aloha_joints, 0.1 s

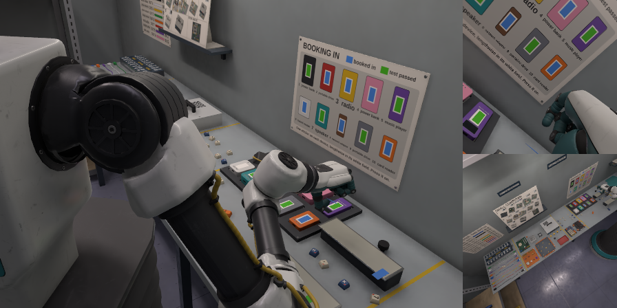R joints -13 33 114 -28 -72 66, 395 -481 125, 22 -41 -88, 61 -65 45, 24, tips 16 20 106, 17 74 108, 6 43 74, -10 40 66, -21 39 59. Torso joints 376. Base. Camera -338 -344 634, 86 13 -49, 15 -99 1
[-0.227, 0.578, 1.997, -0.491, -1.252, 1.157, 0.25, 0.016, 0.020, 0.106, 0.017, 0.074, 0.108, 0.006, 0.043, 0.074, -0.010, 0.040, 0.066, -0.021, 0.039, 0.059, 0.376, 0.000, 0.000, 0.000]

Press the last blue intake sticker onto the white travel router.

[-0.227, 0.578, 1.997, -0.492, -1.252, 1.157, 0.29, 0.017, 0.016, 0.114, 0.015, 0.081, 0.118, 0.006, 0.043, 0.075, -0.010, 0.040, 0.066, -0.021, 0.040, 0.059, 0.376, 0.000, 0.000, 0.000]
